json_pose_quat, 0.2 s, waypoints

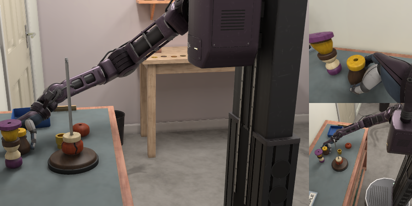R 620 -70 896, 5 70 -71, 100 -7 1, 53, tips 12 5 104, 20 70 105, 5 71 105, -8 35 47, -18 35 43. Base. Camera 477 1033 1359, -22 -93 -30, -97 23 0
{"arm": {"position": [0.620, -0.070, 0.896], "rotation": [0.256, -0.676, -0.632, -0.280], "gripper": 0.053, "thumb": [0.012, 0.005, 0.104], "index": [0.020, 0.070, 0.105], "middle": [0.005, 0.071, 0.105], "ring": [-0.008, 0.035, 0.047], "little": [-0.018, 0.035, 0.043]}, "base": [0.000, 0.000, 0.000]}

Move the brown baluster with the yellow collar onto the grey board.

{"arm": {"rotation": [0.256, -0.676, -0.632, -0.279], "gripper": 0.064, "thumb": [0.012, -0.003, 0.105], "index": [0.020, 0.079, 0.105], "middle": [0.005, 0.080, 0.105], "ring": [-0.008, 0.035, 0.048], "little": [-0.018, 0.035, 0.044]}}
